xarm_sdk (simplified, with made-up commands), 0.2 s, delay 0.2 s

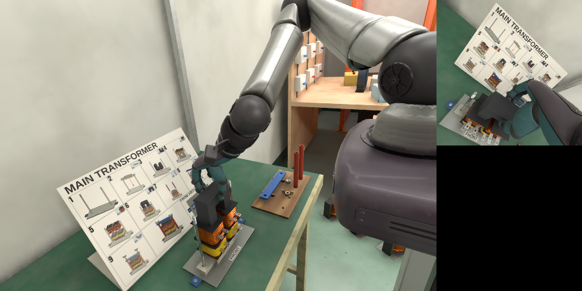R 425 98 193, 0 -1 -100, 100 0 0, 34, tips 15 22 124, 24 70 126, 7 70 125, -10 43 56, -22 42 51. Base. Camera 111 461 539, 55 -73 -42, -82 -55 -12
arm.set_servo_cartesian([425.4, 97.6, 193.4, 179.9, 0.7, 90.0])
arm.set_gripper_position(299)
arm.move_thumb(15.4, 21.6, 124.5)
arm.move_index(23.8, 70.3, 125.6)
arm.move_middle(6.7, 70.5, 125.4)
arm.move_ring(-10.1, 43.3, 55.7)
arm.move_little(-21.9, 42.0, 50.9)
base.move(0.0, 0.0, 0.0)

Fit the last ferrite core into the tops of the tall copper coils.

arm.set_servo_cartesian([425.6, 97.4, 185.2, 179.8, 0.7, 90.0])
arm.set_gripper_position(166)
arm.move_thumb(18.9, 55.9, 112.4)
arm.move_index(21.5, 52.0, 120.6)
arm.move_middle(5.7, 52.9, 118.5)
arm.move_ring(-10.2, 43.6, 55.5)
arm.move_little(-21.6, 42.0, 50.9)
base.move(0.1, 0.0, 0.0)
